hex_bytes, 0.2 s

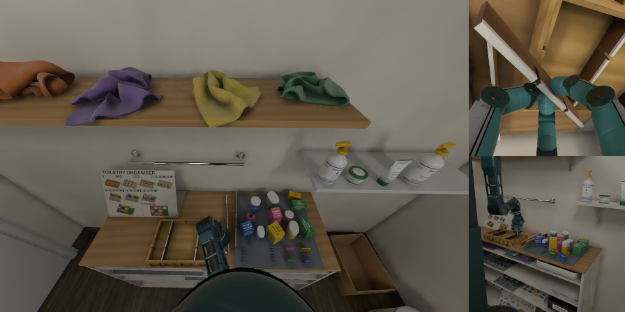R -92 843 283, -24 94 23, -93 -29 22, 0, tips 0 -7 151, 11 6 153, -6 3 151. Base. Head 8 44. Camera 943, 0 69 72, 100 0 0

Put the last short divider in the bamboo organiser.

863AB98F082072BAA2DE1800800800800800800800800800800800800800800
